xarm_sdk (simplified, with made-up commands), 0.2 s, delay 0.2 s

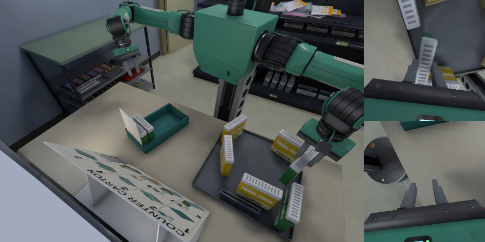R 454 -281 160, 4 34 -94, 100 -7 1, 34. L 396 514 145, 0 -1 -100, -22 -98 1, 28. Base. Camera 874 440 617, -51 -48 -71, -68 73 -1
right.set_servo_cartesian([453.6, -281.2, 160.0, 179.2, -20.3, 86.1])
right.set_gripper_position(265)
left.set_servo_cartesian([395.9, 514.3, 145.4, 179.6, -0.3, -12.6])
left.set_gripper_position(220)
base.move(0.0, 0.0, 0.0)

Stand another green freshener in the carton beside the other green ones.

right.set_servo_cartesian([453.4, -281.3, 160.0, 179.1, -20.3, 86.1])
left.set_servo_cartesian([408.8, 487.5, 236.9, 179.5, -0.4, -18.4])
left.set_gripper_position(143)
base.move(-0.1, 0.0, 0.0)
